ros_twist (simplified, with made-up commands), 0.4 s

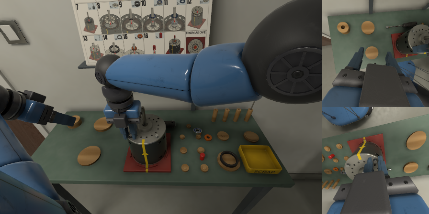R 433 243 939, 0 0 -100, 10 100 0, 18. L 452 444 1010, 53 -22 -82, -39 -92 0, 66. Base. Camera 105 140 1314, 77 -1 -64, -5 -100 -5

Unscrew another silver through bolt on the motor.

right_twist: {linear: {x: 0.000, y: 0.000, z: 0.002}, angular: {x: 0.00, y: 0.00, z: -2.18}}
right_gripper: {position: 0.018}
left_twist: {linear: {x: 0.000, y: 0.000, z: 0.000}, angular: {x: 0.00, y: 0.00, z: 0.00}}
left_gripper: {position: 0.066}
cmd_vel: {linear: {x: 0.000, y: 0.000}, angular: {z: 0.000}}
